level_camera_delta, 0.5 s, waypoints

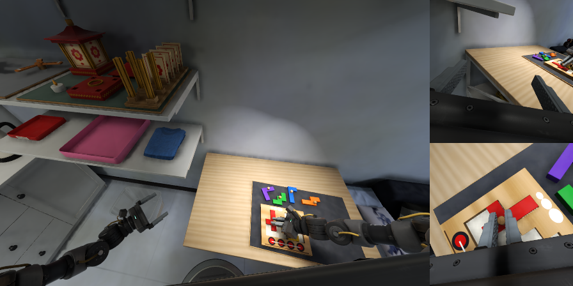R 308 830 239, -51 79 34, 55 0 83, 13. L -269 723 284, 75 7 66, 66 3 -75, 110. Base. Camera 881, 0 72 70, 100 0 0

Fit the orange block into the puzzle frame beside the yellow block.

R503486500500501500515 L500500500 B500500500
